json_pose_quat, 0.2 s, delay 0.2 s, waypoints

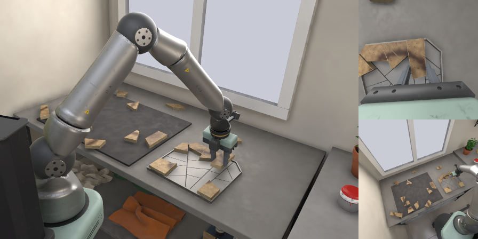R 399 -411 47, 19 -9 -98, -42 -91 0, 40. Base. Camera -553 -440 685, 87 17 -46, 22 -97 6
{"arm": {"position": [0.399, -0.411, 0.047], "rotation": [0.023, 0.972, -0.213, 0.101], "gripper": 0.040}, "base": [0.000, 0.000, 0.000]}

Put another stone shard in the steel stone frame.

{"arm": {"position": [0.398, -0.411, 0.035], "rotation": [0.023, 0.972, -0.213, 0.102], "gripper": 0.000}, "base": [0.000, 0.000, 0.001]}
